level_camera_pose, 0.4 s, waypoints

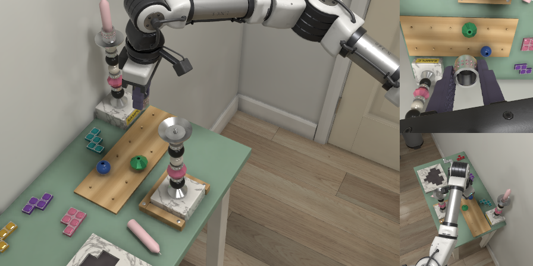R -114 742 750, -12 99 3, -26 0 -97, 29. Camera 977, 1 75 66, 100 -1 0
R471685437488599503474500403029

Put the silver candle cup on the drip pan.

R480674423488599500503500400021
